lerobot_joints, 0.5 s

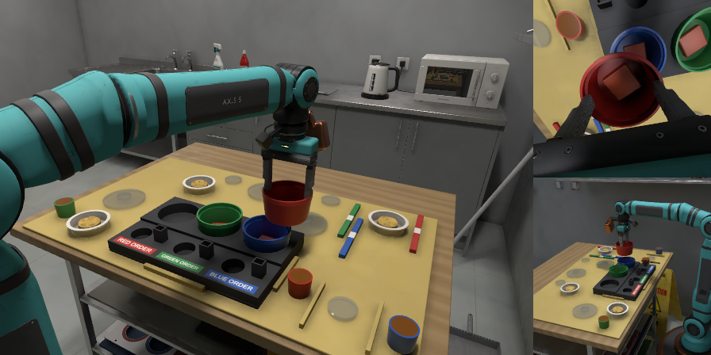R joints 21 -8 100 0 88 -15, 541 -183 179, 0 0 -100, 11 99 0, 85. Camera -148 -383 527, 86 31 -41, 35 -94 2
{"j1.pos": 20.8, "j2.pos": -8.0, "j3.pos": 99.6, "j4.pos": -0.2, "j5.pos": 88.3, "j6.pos": -14.6, "grip.pos": 77}

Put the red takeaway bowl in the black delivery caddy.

{"j1.pos": 4.3, "j2.pos": -10.7, "j3.pos": 101.1, "j4.pos": 0.2, "j5.pos": 89.5, "j6.pos": 2.0, "grip.pos": 80}
